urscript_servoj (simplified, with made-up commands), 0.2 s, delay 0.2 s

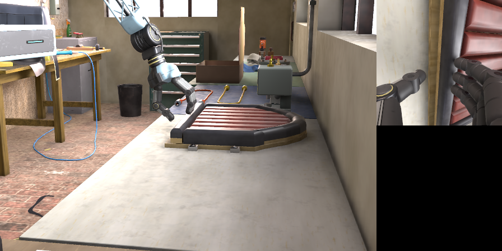R joints -97 62 -27 95 0 18 72, 320 704 69, 41 9 -91, 88 21 42, 51, tips 0 -38 176, 30 36 178, 0 36 178, -30 36 178. Torso joints 724. Camera 1007 -845 394, -38 90 -22, 92 39 0
servoj([-1.6949, 1.0742, -0.4732, 1.6609, 0.0079, 0.3186, 1.2487])
rq_move(169)
set_thumb([0.000, -0.038, 0.176])
set_index([0.030, 0.036, 0.178])
set_middle([0.000, 0.036, 0.178])
set_ring([-0.030, 0.036, 0.178])
set_torso([0.724])

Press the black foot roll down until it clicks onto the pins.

servoj([-1.6948, 1.1037, -0.4711, 1.6482, 0.0132, 0.3048, 1.2561])
rq_move(170)
